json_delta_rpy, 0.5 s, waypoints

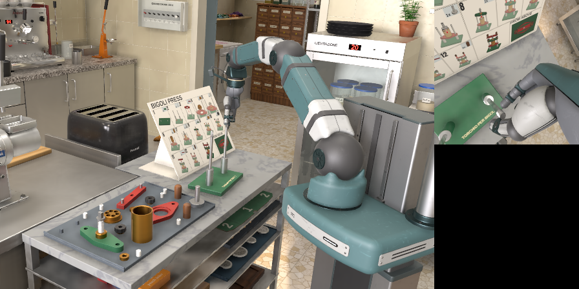R -6 -617 209, 41 44 -80, -54 -58 -60, 11, tips 16 28 124, 16 65 126, 7 43 74. Base. Camera 809 715 670, -48 -82 -33, -87 49 6

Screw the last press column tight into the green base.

{"arm": {"position": {"x": 3.9, "y": 0.4, "z": -0.5}, "rotation": {"roll": 0.0, "pitch": 0.0, "yaw": 66.2}, "thumb": {"thumb_x": 0.1, "thumb_y": -0.1, "thumb_z": 0.0}, "index": {"index_x": -0.1, "index_y": -0.2, "index_z": -0.1}, "middle": {"middle_x": -0.8, "middle_y": 0.5, "middle_z": -0.2}}}
